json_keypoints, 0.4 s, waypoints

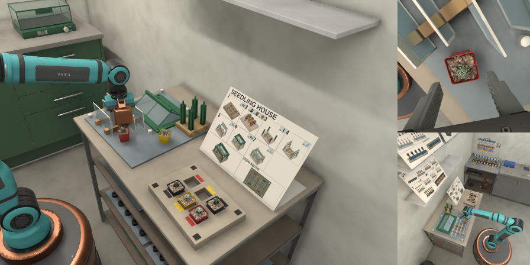R 519 -106 109, 0 -1 -100, 89 -46 0, 59. Base. Camera -60 -1062 865, 60 54 -60, 69 -72 4
{"arm": {"points": [519.4, -104.7, 228.8, 484.1, -87.8, 108.7, 554.3, -123.9, 108.9]}, "base": [0.0, 0.0, 0.000]}

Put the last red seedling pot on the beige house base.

{"arm": {"points": [520.3, -102.1, 214.1, 485.2, -84.1, 94.1, 555.3, -120.3, 94.2]}}
